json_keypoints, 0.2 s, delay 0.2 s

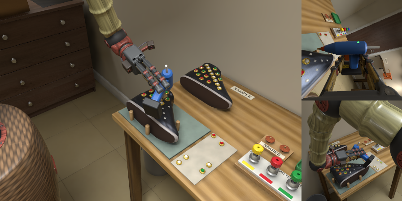R 575 -14 206, 14 -95 -28, -29 -31 91, 46. Camera 226 -577 694, 38 68 -63, 88 -48 0
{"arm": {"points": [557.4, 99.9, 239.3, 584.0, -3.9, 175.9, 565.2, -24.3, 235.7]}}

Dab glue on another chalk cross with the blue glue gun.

{"arm": {"points": [669.6, 49.1, 242.9, 712.4, -47.0, 177.1, 673.1, -72.6, 219.1]}}
